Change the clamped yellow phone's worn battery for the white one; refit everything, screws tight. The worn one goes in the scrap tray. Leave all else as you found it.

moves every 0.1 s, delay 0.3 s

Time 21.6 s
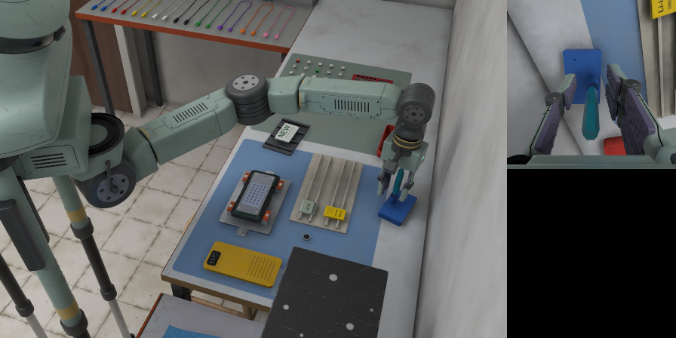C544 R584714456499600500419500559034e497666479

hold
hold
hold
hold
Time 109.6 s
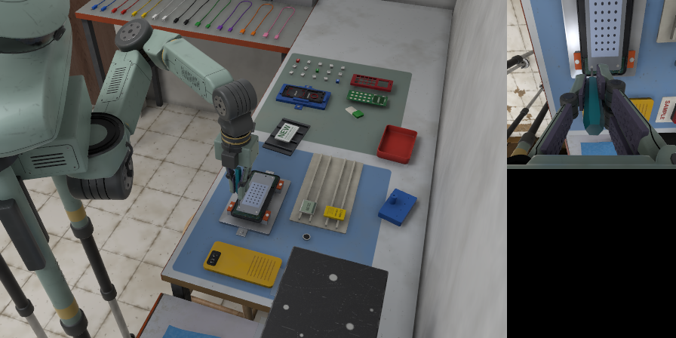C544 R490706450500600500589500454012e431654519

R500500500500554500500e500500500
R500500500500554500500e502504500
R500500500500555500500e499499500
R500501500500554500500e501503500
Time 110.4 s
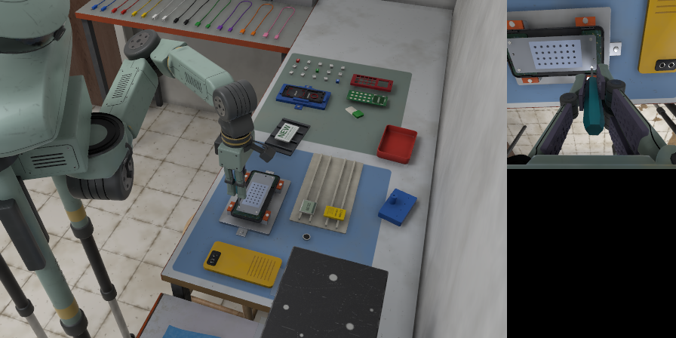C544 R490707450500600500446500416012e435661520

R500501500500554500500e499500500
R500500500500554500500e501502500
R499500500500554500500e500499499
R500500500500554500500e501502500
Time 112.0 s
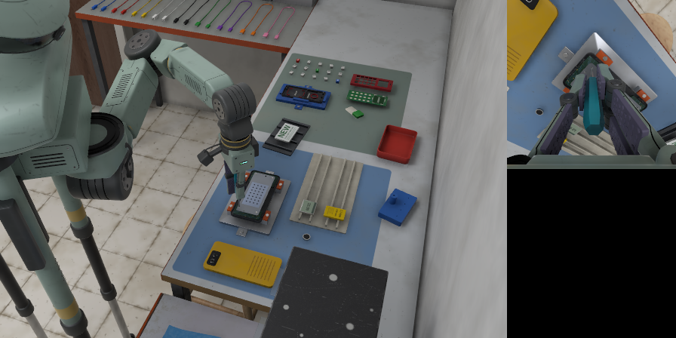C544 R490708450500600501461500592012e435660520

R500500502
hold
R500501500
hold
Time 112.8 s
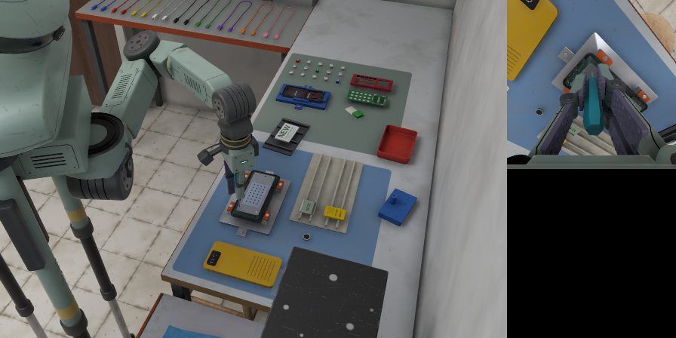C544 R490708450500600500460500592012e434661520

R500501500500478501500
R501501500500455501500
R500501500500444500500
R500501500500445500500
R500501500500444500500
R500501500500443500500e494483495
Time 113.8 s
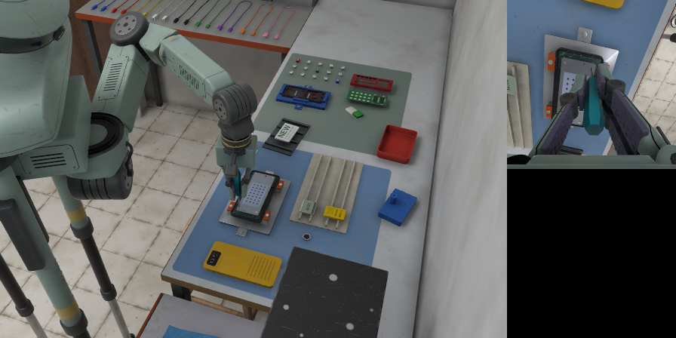C544 R490708450500600500400500492012e429646517

R500501501499444500500e500503500
R500501501499444500500e498497498
R500501500500444500500e500500500
R500501500500444500500e500500500
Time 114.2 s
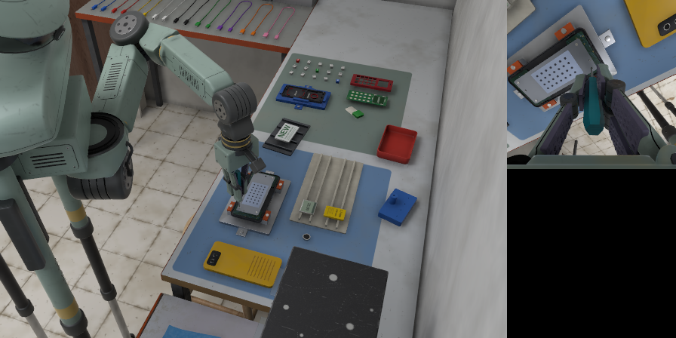C544 R490708450500600500429501429012e429646517

R500501500500445500500e501501500
R500501500500444500500e501502501
R500501500500443500500e500499500
R500501500500443500500e501502501
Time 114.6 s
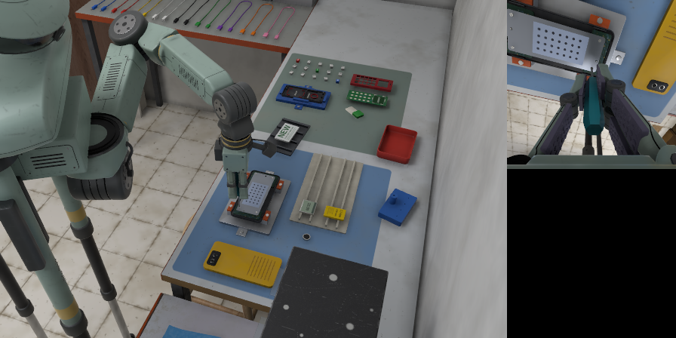C544 R490708450500600500503500400012e429646516

R500501500500445500500e501501500
R500501500500444500500e500502501
R500501500500445500500
R500501500500447500500e493481493
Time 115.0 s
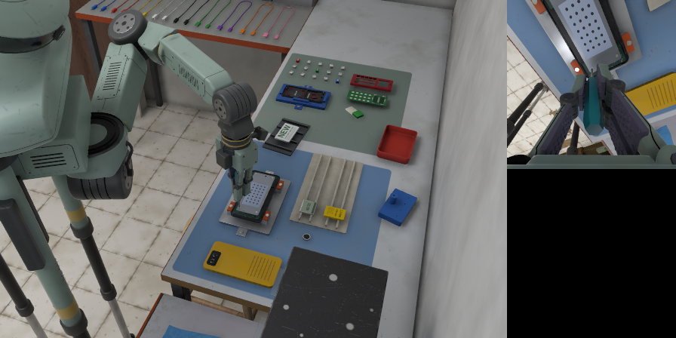C544 R490708450500600500575500434012e429646517

R500501500500466500500
R500501500500488500500
hold
R500501500500500500500
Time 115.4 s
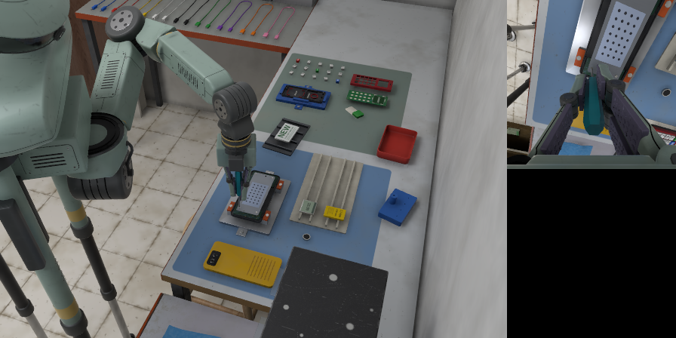C544 R490708450500600500599500514012e427641515

hold
R500500500
R500499499
R500498500
R501498501
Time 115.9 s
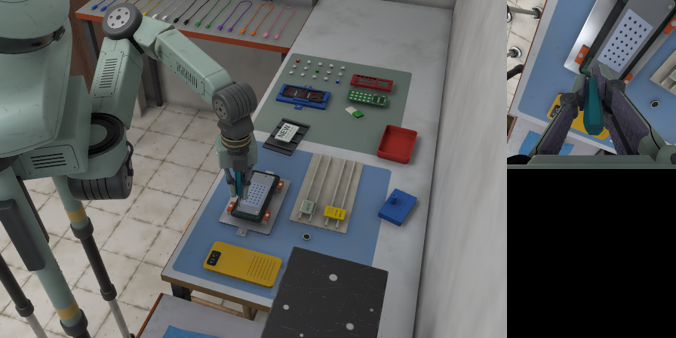C544 R490708450500600500598500520012e427641514

R500499501
R499499500
R499496500500502500500
R500493500500506500500
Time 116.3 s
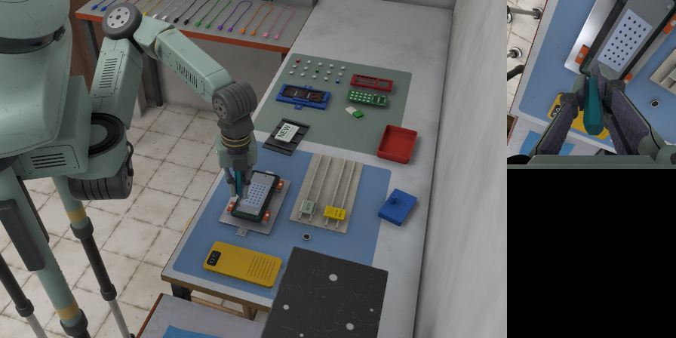C544 R490707450500600500598500519012e427640514

R501493500500518500500
R502496499500530500500
R504498499500542500500
R504499499500548500500e517527508
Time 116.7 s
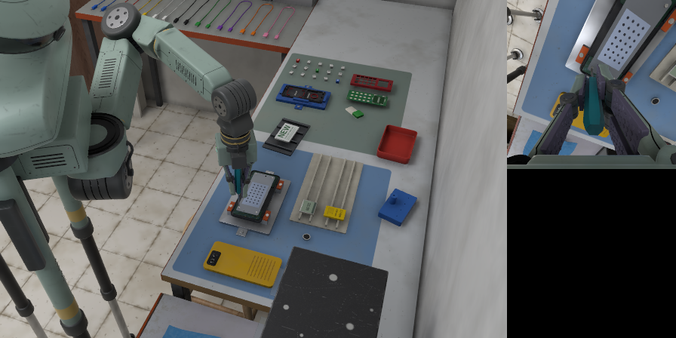C544 R490706450500600500599500515012e426641514

R504499498500552500500e518529508
R504500498501552500500e518527506
R503500499501552500500e516525504
R504500499500553500500e508510501
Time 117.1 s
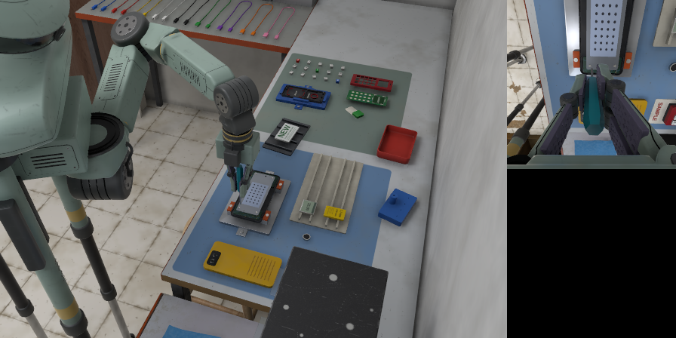C544 R491704450500600499587500451012e433652518

R504500499500552500500e506505500
R503500498500552500500e503497499
R503500498500552500500e505502500
R504500499500553500500e503497499
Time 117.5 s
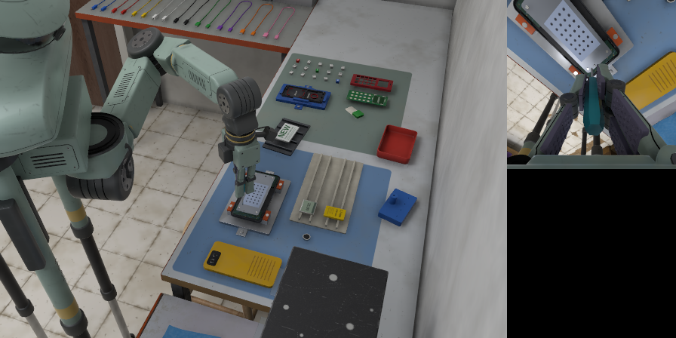C544 R493704449500600500538500408012e437658519

R504501499500552500500e505504500
R504500499500552500500e503498499
R504500498500552500500e504501500
R504500499500553500500e502496499
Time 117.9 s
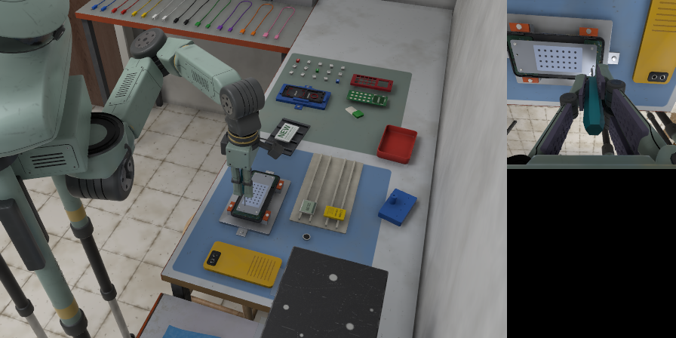C544 R494704449500600500463500407012e439658519

R504500499500554500500e504503500
R503500499500553500500e502497499
R503500498500552500500e505502499
R504500498500553500500e503496499
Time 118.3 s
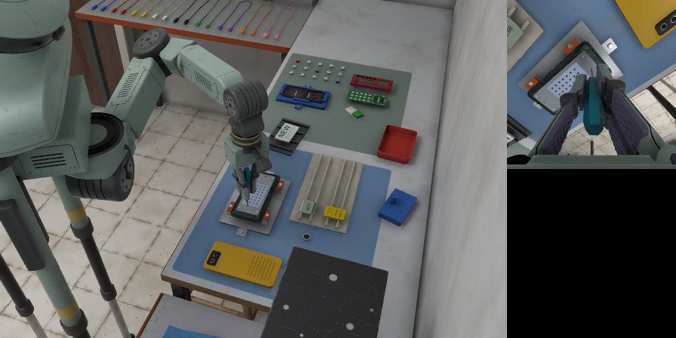C544 R496705448500600500409500458012e441658518

R504500498500553500500e506503499
R503500499500553500500e504501499
R503500499500552500500e504502499
R504500499500553500500e503496498
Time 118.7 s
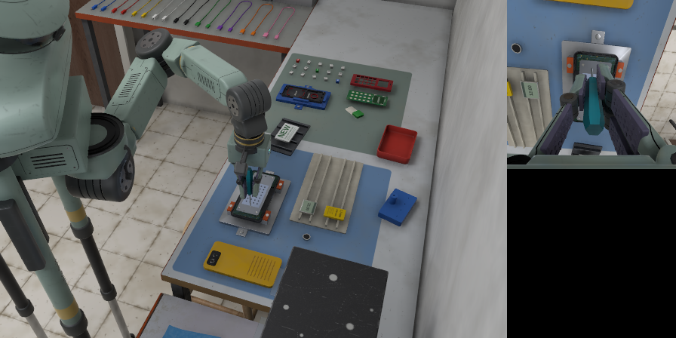C544 R497705447500600500406500533012e442658518

R504500499500551500500e504498498
R504500499500549500500e506504499
R503500499500541500500e502498499
R502500499500532500500e501496499
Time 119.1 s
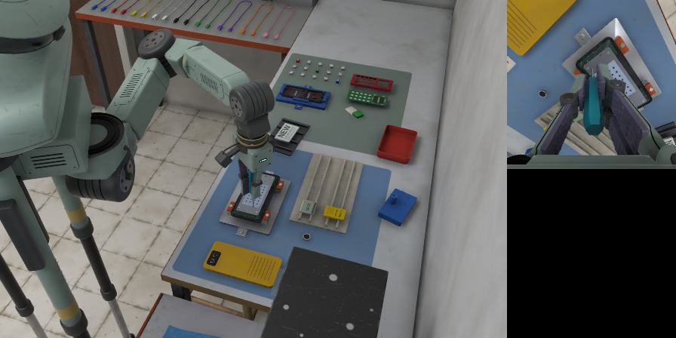C544 R499705447500600500455500589012e444658517

R501500499500522500500
R501500499500514500500
hold
R500500500500502500500
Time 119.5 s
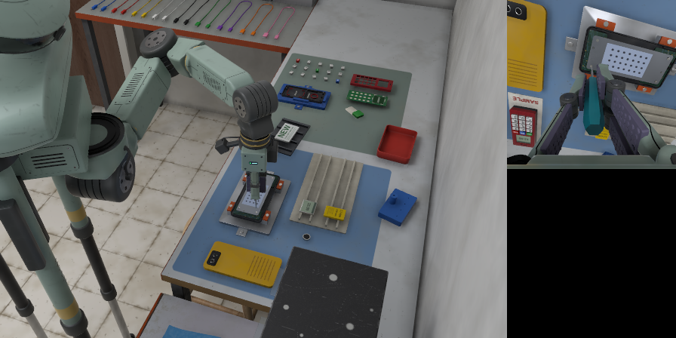C544 R500705447500600500515500599012e445657517

hold
hold
R500503500
R500505500
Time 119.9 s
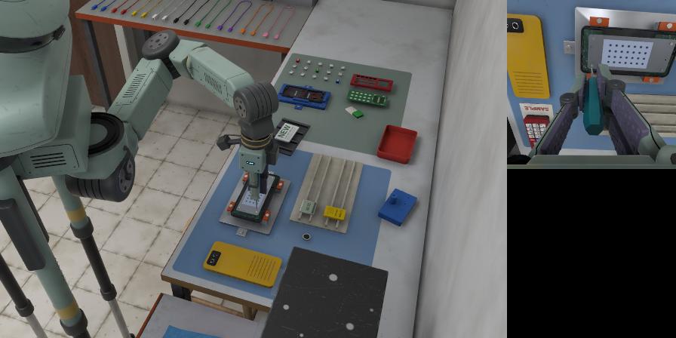C544 R500705446500600500528500596012e446659517

R500506500500500499500
R500505500
R500505500500501500500
R501504500
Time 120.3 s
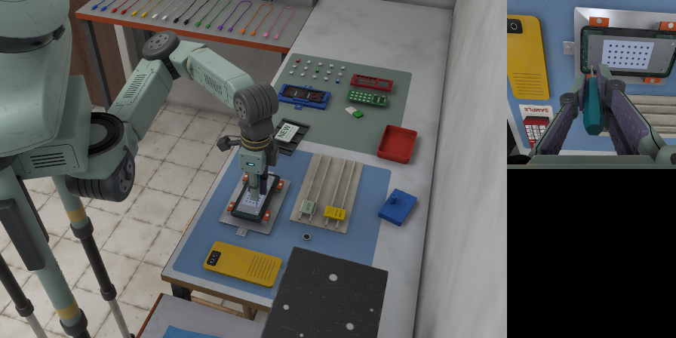C544 R500706446500600500528500596012e446660517

R500503500
R498501499
R499501500
R501501502
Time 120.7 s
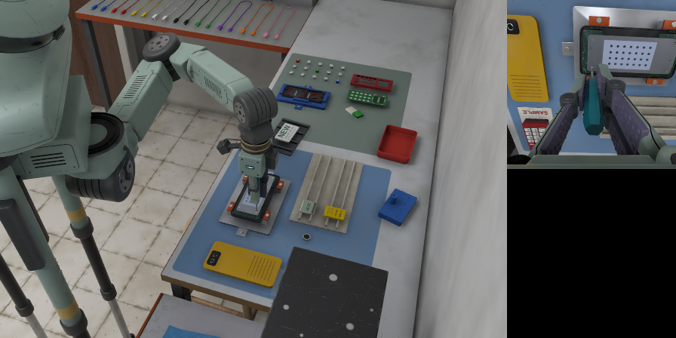C544 R501708446500600500529500596012e446661517

R500501501
R498501500
R499501501
R502501502
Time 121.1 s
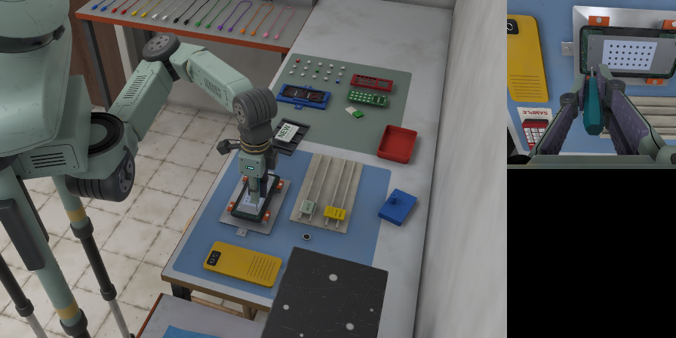C544 R501708446500600500529500596012e446661517

R501501501
R500501500
hold
R500501500
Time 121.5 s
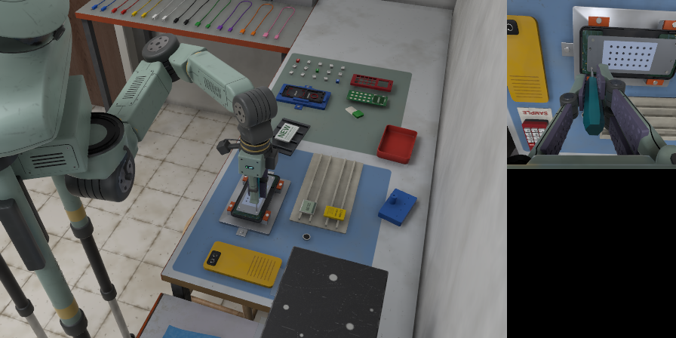C544 R500708447500600499529501596012e446662517

hold
hold
R500501500500478500500
R500501500500457500500
R500501500500447500500e492476496
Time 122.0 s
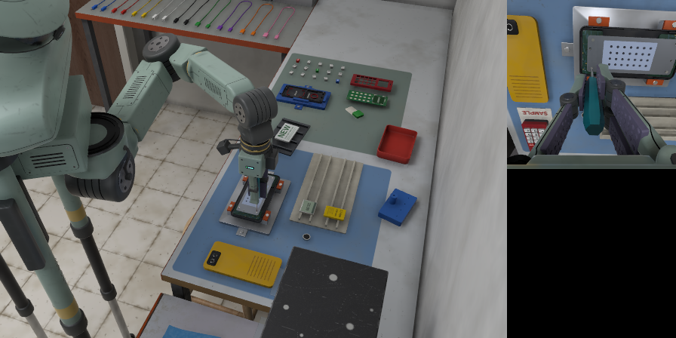C544 R500708446500600500529500596012e446661517

R501501500500447500500
R501501500500447500500
R501501500500448500500
R501501500500447500500e497489497
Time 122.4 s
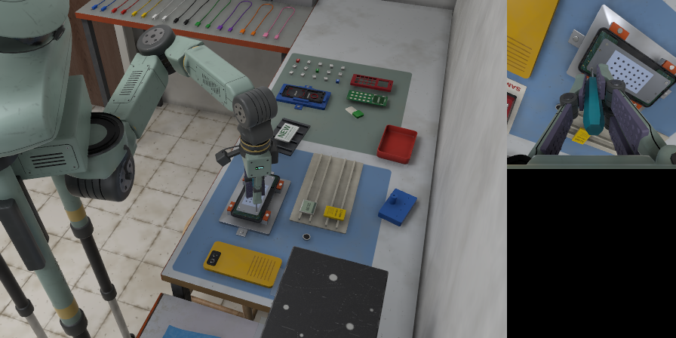C544 R500708446500600500470500595012e444655517

R500501500500448500500e498494498
R500501500500447500500e501501500
R500501500500447500500e500498499
R501501500500447500500e502503501
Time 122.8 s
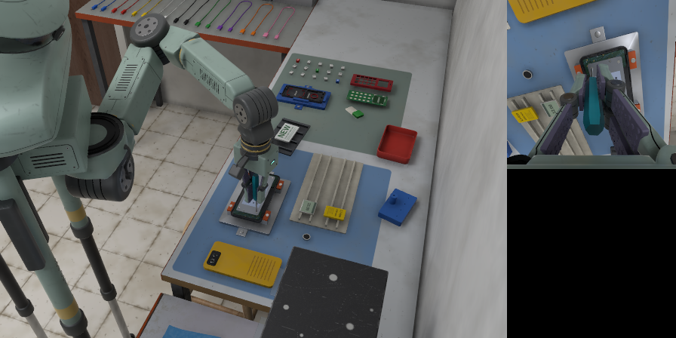C544 R501708446500600500412500548012e441647515

R500501500500447500500e500499500
R500501501500447500500e501504501
R500501501500447500500e499499500
R500501501500446500500e501504501
